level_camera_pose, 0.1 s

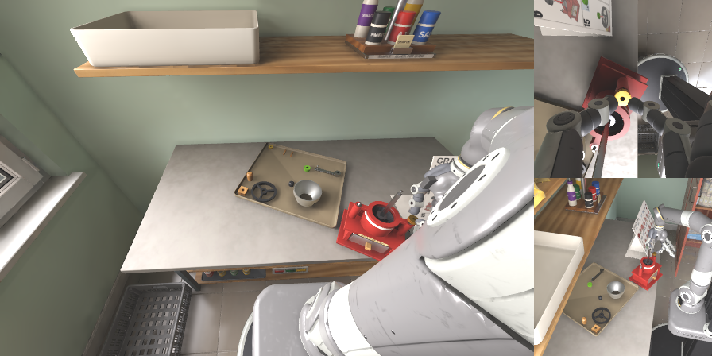R 437 476 297, 0 100 0, -6 0 -100, 14, tips 0 -19 176, 30 122 160, 0 17 178, -30 124 158. Base. Camera 1504, 0 73 68, 100 0 0
R609619324500600500494500400014t500500500i500500500m500500500r500500500 B500500500

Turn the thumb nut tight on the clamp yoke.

R609619324500600500535500407014t500499500i500505496r500501500
